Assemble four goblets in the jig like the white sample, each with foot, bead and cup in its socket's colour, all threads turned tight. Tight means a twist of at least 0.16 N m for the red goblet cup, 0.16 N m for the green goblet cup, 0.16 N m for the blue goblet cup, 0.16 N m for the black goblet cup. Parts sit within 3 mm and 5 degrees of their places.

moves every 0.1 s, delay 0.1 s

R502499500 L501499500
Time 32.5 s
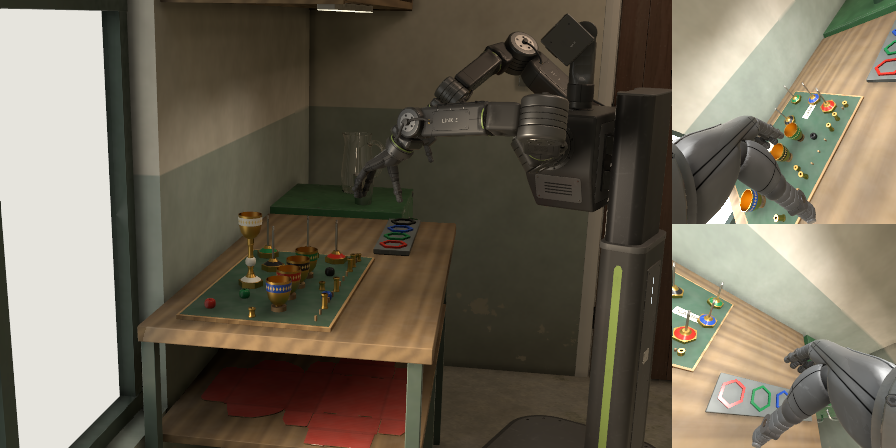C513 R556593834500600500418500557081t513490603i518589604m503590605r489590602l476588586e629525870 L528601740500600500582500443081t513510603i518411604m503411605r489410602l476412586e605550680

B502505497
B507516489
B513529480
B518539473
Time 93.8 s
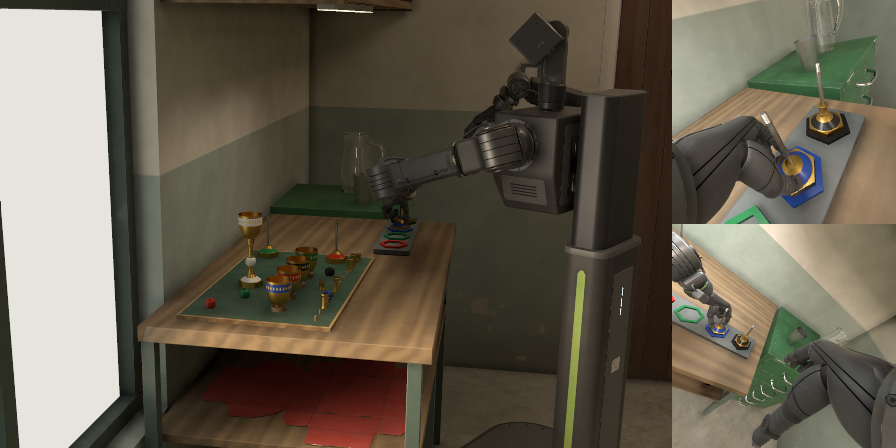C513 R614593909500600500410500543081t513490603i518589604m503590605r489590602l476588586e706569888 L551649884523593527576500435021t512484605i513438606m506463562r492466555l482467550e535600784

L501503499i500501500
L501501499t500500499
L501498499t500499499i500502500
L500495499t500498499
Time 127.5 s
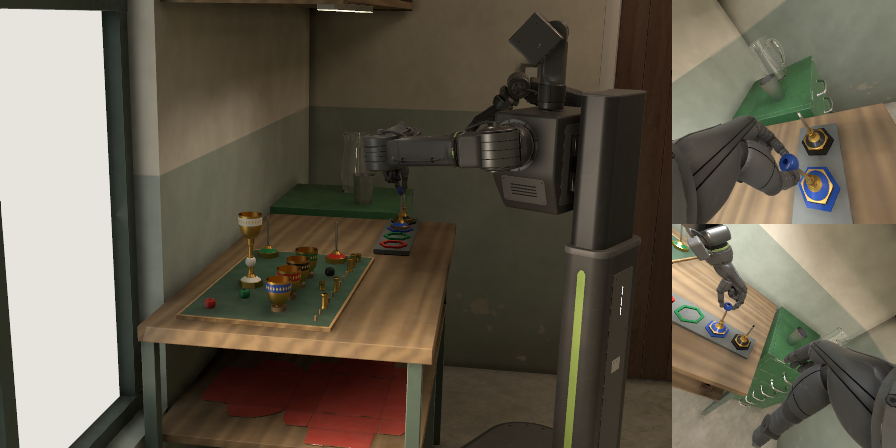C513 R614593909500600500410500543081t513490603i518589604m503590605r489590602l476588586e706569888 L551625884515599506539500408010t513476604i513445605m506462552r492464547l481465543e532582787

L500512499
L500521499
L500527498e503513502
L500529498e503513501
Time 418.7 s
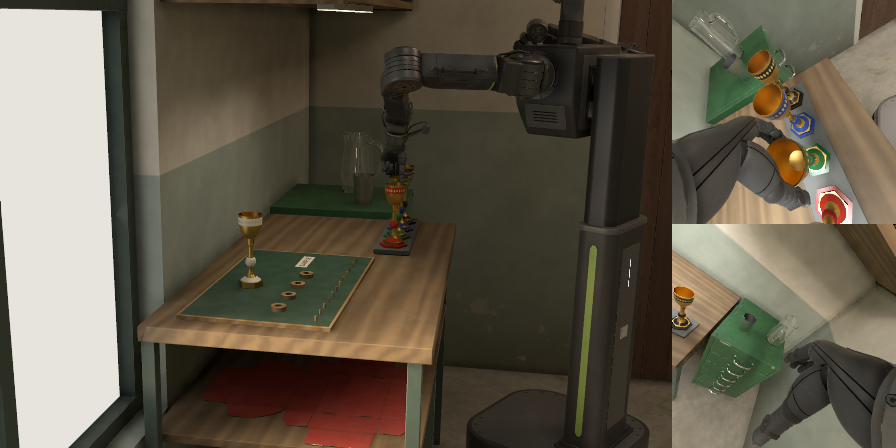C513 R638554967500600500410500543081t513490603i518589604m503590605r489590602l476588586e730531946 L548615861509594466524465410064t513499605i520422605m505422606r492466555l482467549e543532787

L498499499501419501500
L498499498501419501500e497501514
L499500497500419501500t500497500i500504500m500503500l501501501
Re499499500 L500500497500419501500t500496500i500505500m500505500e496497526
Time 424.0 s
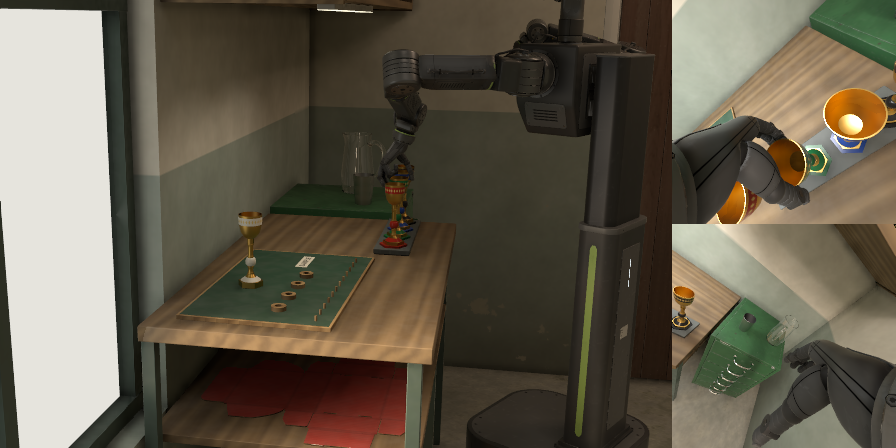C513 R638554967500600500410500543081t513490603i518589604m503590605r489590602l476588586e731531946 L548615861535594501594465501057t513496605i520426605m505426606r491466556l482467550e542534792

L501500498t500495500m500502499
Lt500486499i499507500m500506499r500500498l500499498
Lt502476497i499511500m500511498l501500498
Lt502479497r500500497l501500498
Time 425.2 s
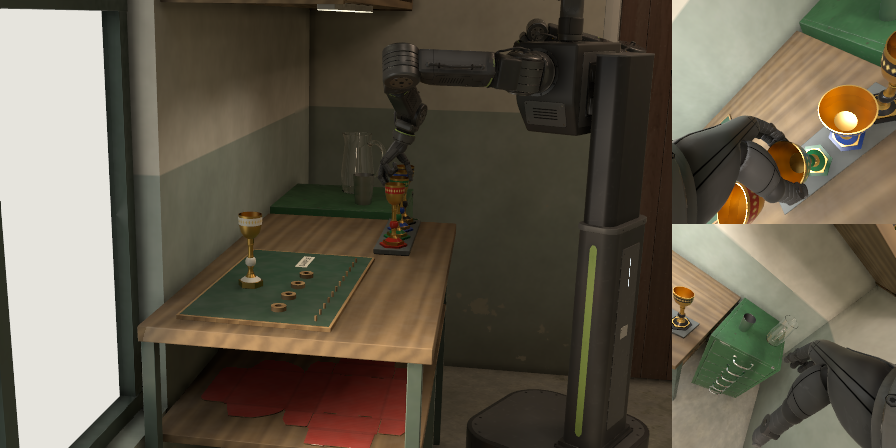C513 R638554967500600500410500544081t513490603i518589604m503590605r489590602l476588586e731530946 L548615861534594494592465484051t514492605i520429605m505429606r492467550l482467545e542530792

L502499500501581500500t498489499i500507500m500507499r500499499
L502499499501580500500t499488499l500499499
L502499499501580500500t499490499m501506499r500499499
L502499499501580500500t499491500i499505500r500499499
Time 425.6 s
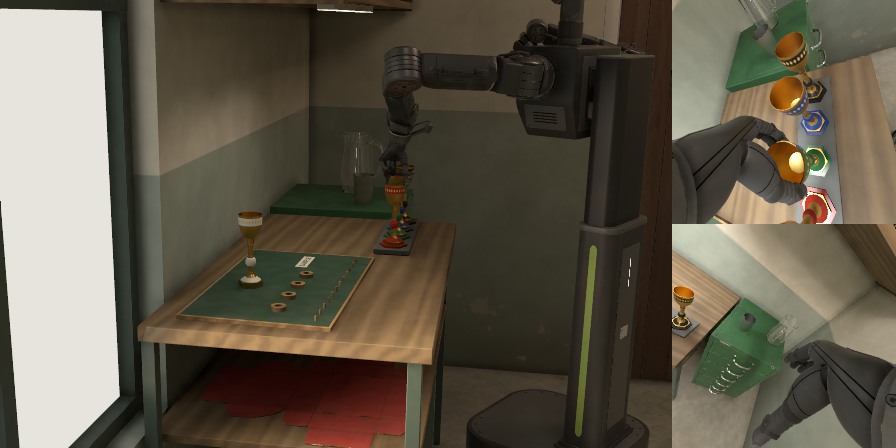C513 R638554967500600500410500543081t513490603i518589604m503590605r489590602l476588586e730531946 L548615861513594468537465414050t513492605i521430605m504429605r492465549l482465544e543532787

L502499499500581499500t498493500m501505500e497500513
L502500499500581499500
L502500498500581499500t498492499
Re500499500 L502500498500580499500t499490499i499506500m500507499e497505520
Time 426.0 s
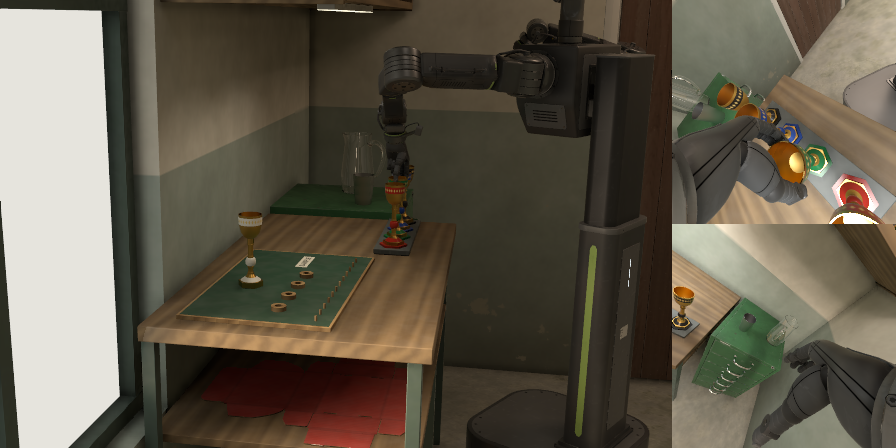C513 R638554967500600500410500544081t513490603i518589604m503590605r489590602l476588586e731530946 L548615861484594469457465417051t513492605i520429606m505428606r492464548l482465543e543532790

L502499497500580500500t499488499i499507500m500508499
L501499497500580500500t499489499i499506499m500507499e498501523
L500499497500581500500t499491499m500506499r500499499e498498526
L499499497500574500500t499494500i500503500m500504500r500500499
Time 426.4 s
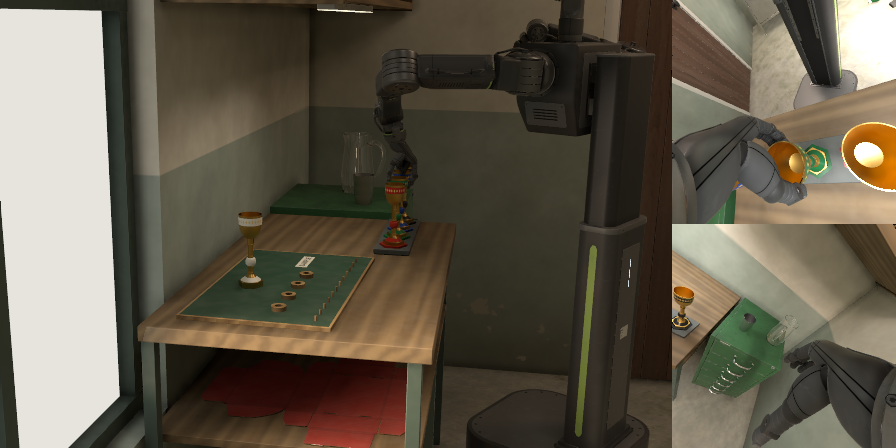C513 R638554967500600500410500544081t513490603i518589604m503590605r489590602l476588586e731530946 L547615861466594493408466479050t513492605i520430606m505429605r492464548l482465543e542534795

L499499498499553500500t500499500i500501500m500501500r500501500
L500499499499524500500t500501500i500499500m500499500r500500501e500496510
L501499500499484501500t500501500i500498500m500499500
L501499501500452501500t499502500i500498500m500498500
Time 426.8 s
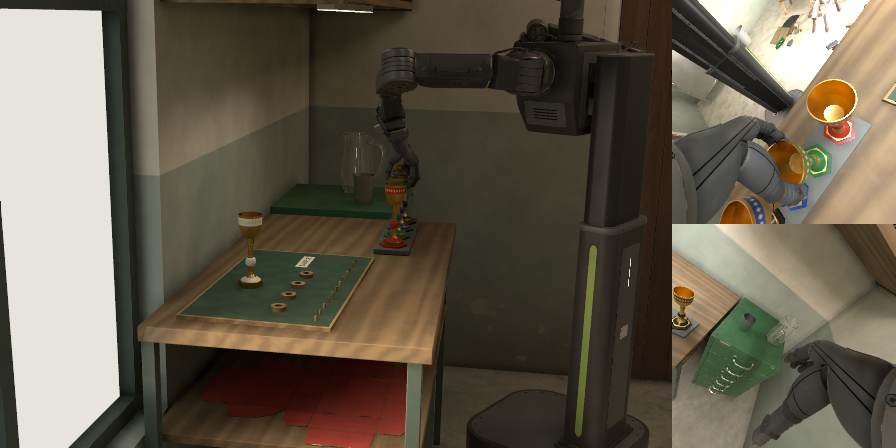C513 R638554967500600500410500544081t513490603i518589604m503590605r489590602l476588586e731530946 L547615861469594514414466539052t513493605i520429605m505428606r492465548l482465543e542533801

L501500501500431500500t500502500i500497500m500497500e501499484
L500500501500422500500t500506500i500495500m500495500r500501501l500500501
L500500501500420500500t500505500r500501503l500500503
L499499501501419500500m501498500r500500503l500502504
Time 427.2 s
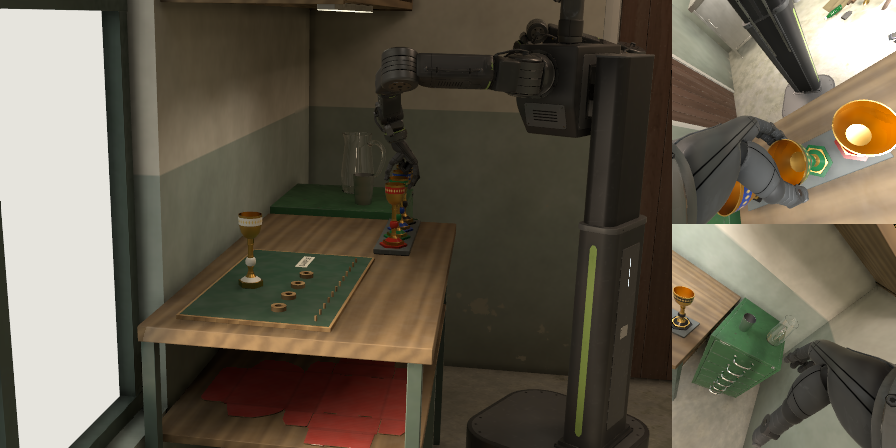C513 R638554967500600500410500543081t513490603i518589604m503590605r489590602l476588586e731531946 L547615861466594494408465484059t513496605i520425605m505424606r492464548l482465543e542533797

L499499501501419500500r500500503l500501502
L499499500502419500500r500500503l501502503
L499499500501419500500r500500502
L499499500502419500500r500500502l501501502
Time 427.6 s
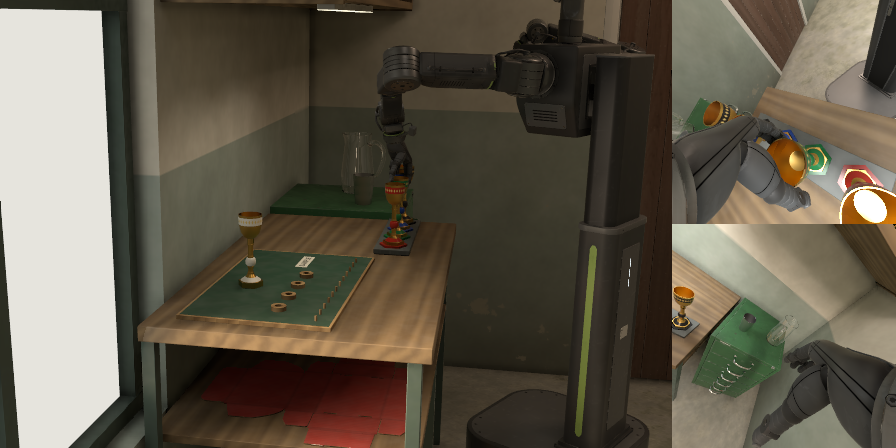C513 R638554967500600500410500543081t513490603i518589604m503590605r489590602l476588586e731531946 L547615861482593469454464419065t513500605i520423605m506422606r492465552l482467547e543532790

L499500500501419500500l500500501
L499500499502419500500r500501501l500500501
L498499499501419500500
L498499499501419501500r500501501e498507507
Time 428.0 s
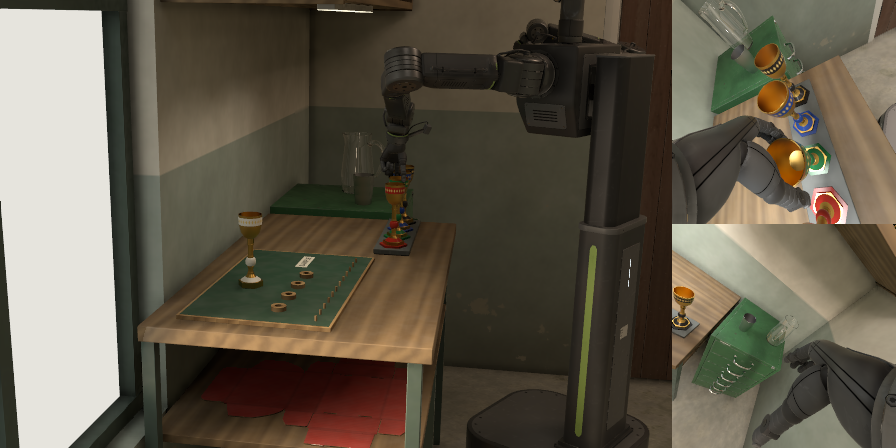C513 R638554967500600500410500543081t513490603i518589604m503590605r489590602l476588586e731531946 L548615861512593467534464413065t513500605i520423605m506422606r492465554l482468549e543533787

L498499498501419501500e497502514
L499499498501419501500t500496500i500504500m500503500
Re500499500 L500500497500419501500t500495500i500505500m500505500e496496526
L501500497500426500500i500505500e497492529
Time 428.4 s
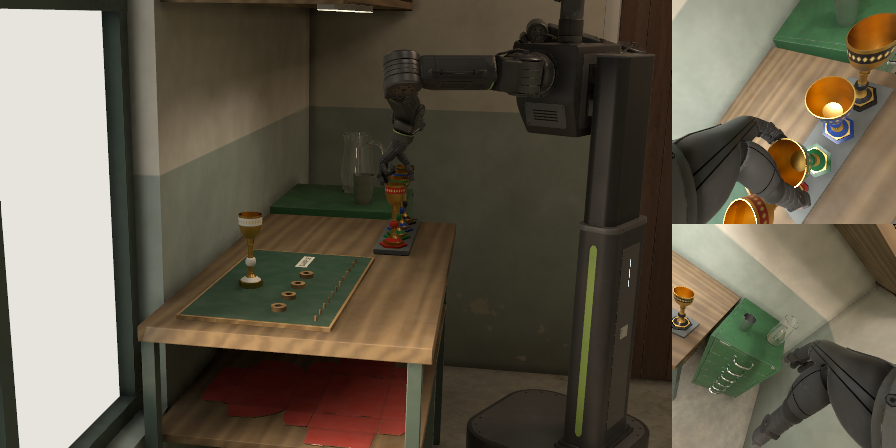C513 R638554967500600500410500543081t513490603i518589604m503590605r489590602l476588586e731530946 L548615861533594489589465470063t513499605i520423605m506423606r492466555l482468550e543534790

L501500497499448501500t500495500i500504500m500505500
Lt500498500i499501500m500501499
L500499499499489500500t500491500i499504500m500504499r500500499l500499499
Lt501481498i499509499m499509498r500500497l500500498
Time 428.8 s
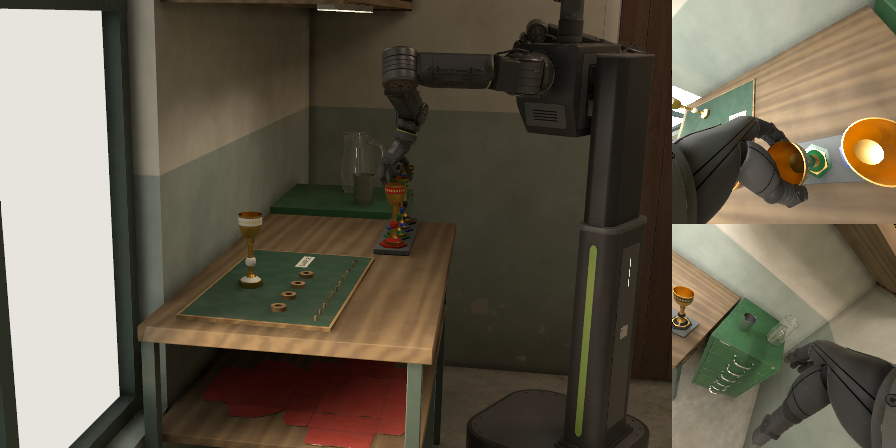C513 R638554967500600500410500544081t513490603i518589604m503590605r489590602l476588586e731531946 L548615861532594511589466531054t513494605i520428605m506427606r492466555l482468550e542532796

Lt501478497i499511499m499511498l501500498
L501499499t501482498l501500498
Lt501484498m500511499r500500498l501500498
Lt501489499i500508500m500508499r500500498l500500498
Lt501492500i500507500m500507500r500500498l500500498
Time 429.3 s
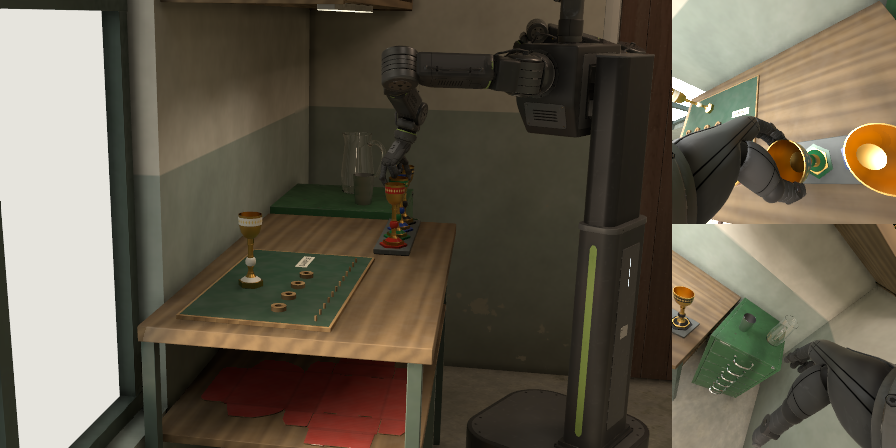C513 R638554967500600500410500544081t513490603i518589604m503590605r489590602l476588586e731531946 L548615861532594512588466534050t513490605i520429605m505428605r492466552l483467547e542532797

L501498499501500500500t500494500i500506500m500506500r500500498l500500498
Lt500495500i499505500r500500498l500499498
Lt500492499i499506500r499499499l500499499
L501499499t500490499m500507499r499499499
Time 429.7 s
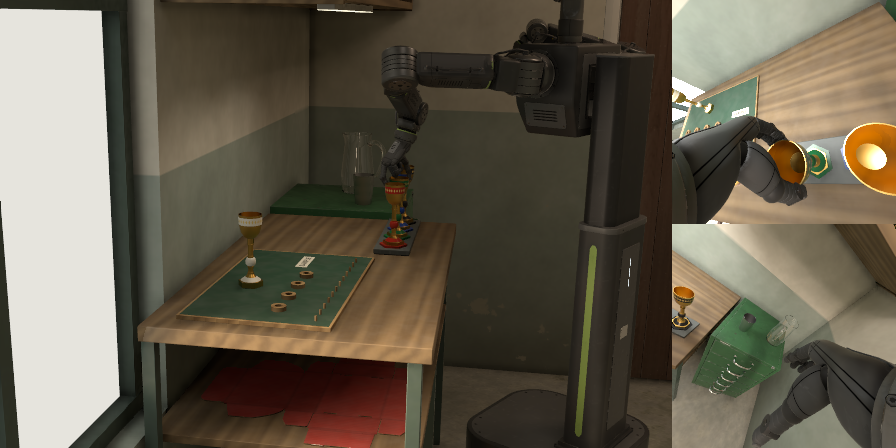C513 R638554967500600500410500543081t513490603i518589604m503590605r489590602l476588586e731531946 L548615861532594512588466533051t513492605i520429605m505428606r492466549l482467544e542532797

Li500507500l500499499
Lr500499499
L501499499500501500500t500492499i500506499m500506499
L501499499500518500500t500493500i499505500r500499499e500494496
L501499500500541499500m500505500
L501498501500563499500t500494500l500500501
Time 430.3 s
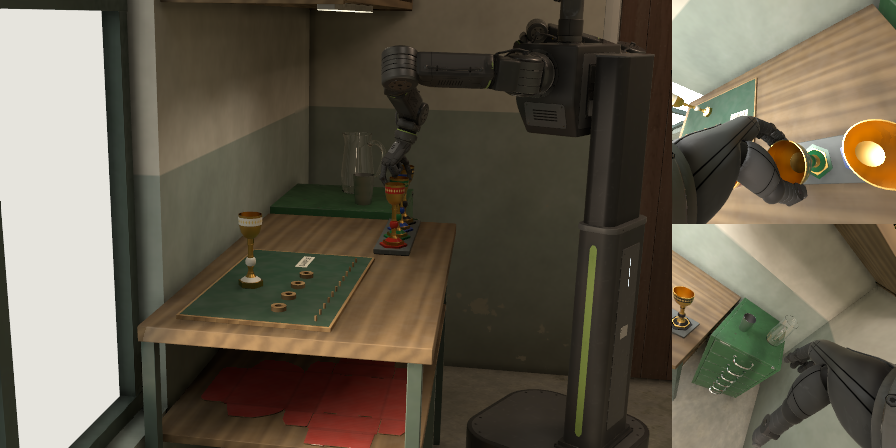C513 R638554967500600500410500544081t513490603i518589604m503590605r489590602l476588586e731531946 L548615861532594509591466526051t513492604i520429605m505429605r491465548l482465543e542532797

L501499501500574500500t499492500r500500501e503502479
L502499501501579500500t499490499i500507499m500507499
L502499500501580500500t499489499r500500499l500500499e504509478
L502499500501581500500
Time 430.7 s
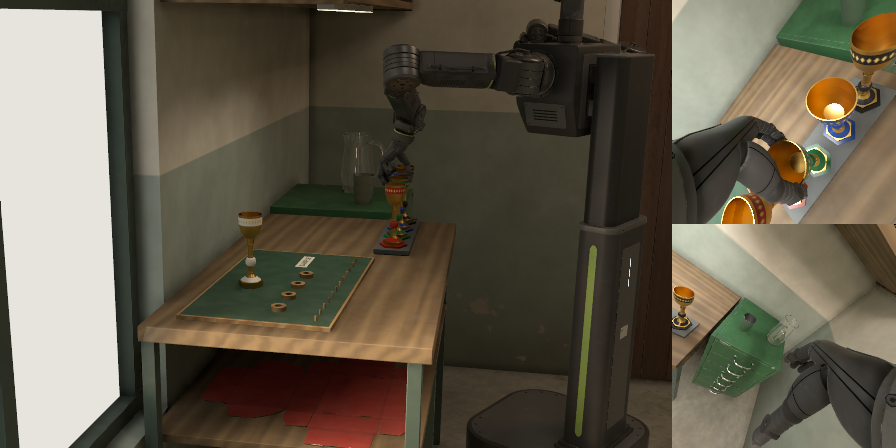C513 R638554967500600500410500543081t513490603i518589604m503590605r489590602l476588586e731531946 L548615861530594483582465455051t513492605i520429605m505428606r492464548l482465544e543531791

L502499500501581500500t499490499i500506500m500506499r500499499
L502499499500581500500t499491499
L503499499500580500500t499492499i500505500m500505499
L502499499500580499500t498493500e498498509
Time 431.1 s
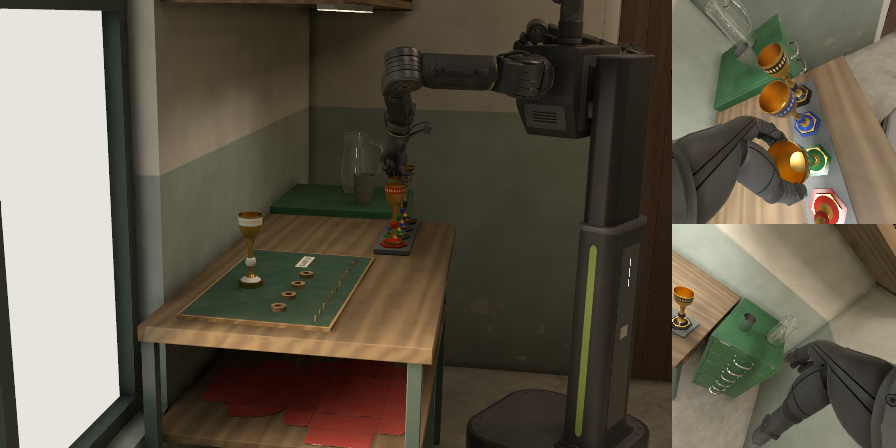C513 R638554967500600500410500543081t513490603i518589604m503590605r489590602l476588586e730531946 L548615861506594466517465408051t513492604i520429605m505428605r492464547l482465543e543532787

L502499499500580499500t498494500r500501501l501500501
L502499498500580499500
L502499498500581499500t499492500e497504519
L502499497500581499500t500489499i499506500m500506500
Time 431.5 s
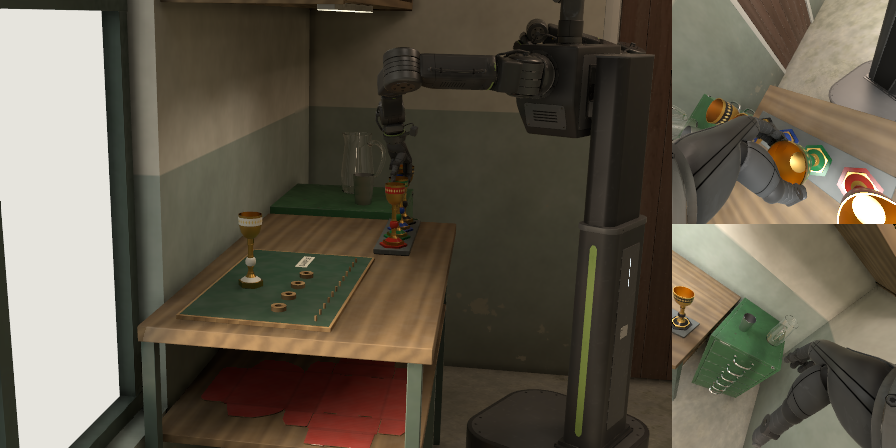C513 R638554967500600500410500544081t513490603i518589604m503590605r489590602l476588586e730531946 L547615861478594473440465428051t512493605i520429605m505428605r492465548l482465544e543533790

L502499497500581499500i499507500m500507500r500499499
L501499497500581500500t500488499l500499499e498498524
L500499497500580500500t500491499i500507500
L500499498500564500500t500496500i500503500m500503500l500500499e499492522
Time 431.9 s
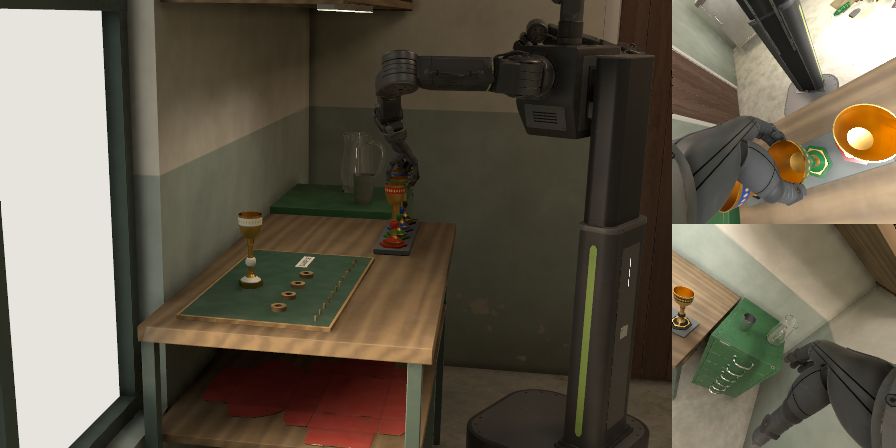C513 R638554967500600500410500543081t513490603i518589604m503590605r489590602l476588586e730531946 L547615861466594501406466501051t512492605i520429605m505428606r492464548l482465543e542534796

L500499499500541500500t500501500i500499500m500499500r500501501l500501501
L500499499500505501500
L501499499500471501500t499501500i500498500m500498500
L501499499500447501500t500502500i500498500m500498500
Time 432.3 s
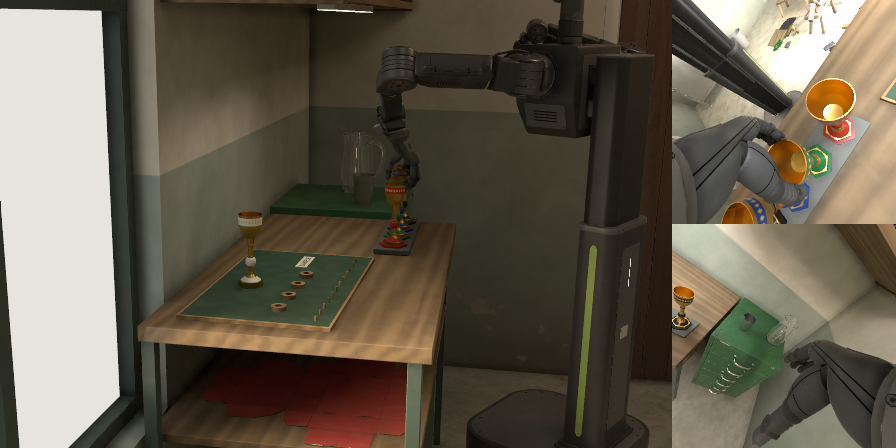C513 R638554967500600500410500544081t513490603i518589604m503590605r489590602l476588586e730531946 L547615861469594514414466537054t513493605i520428605m505427606r492465548l482466544e542533801

L501499500500435500500t500504500i500496500m500496500e501500483
L501499501500431500500t501506500i500495500r500501502l501501502
L500499501500430499500r500502503l501502503e502494483
L500500501501430499500t500502500r500501505l500501504
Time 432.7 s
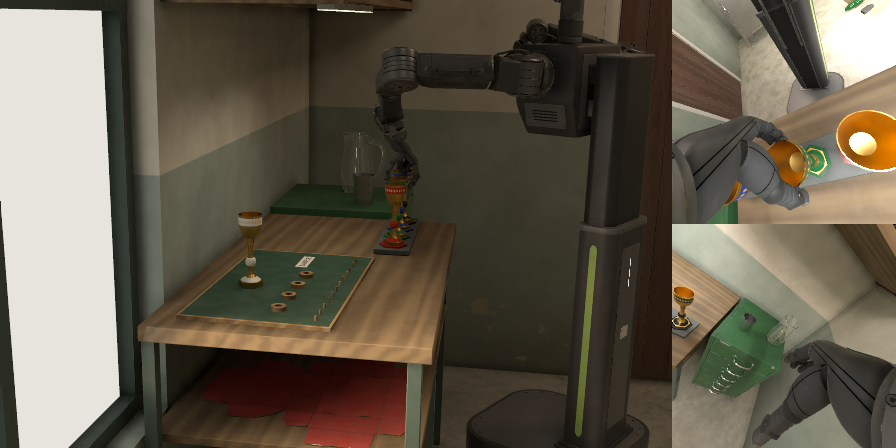C513 R638554967500600500410500543081t513490603i518589604m503590605r489590602l476588586e731531946 L547615861466594493408465483061t512497605i520424605m505423606r492465549l482466544e542533796

L500500501501430500500
L500499501501430500500r500499503l500500502e502502481
L500499501501429500500r500500502
L499499501501429500500l500500501
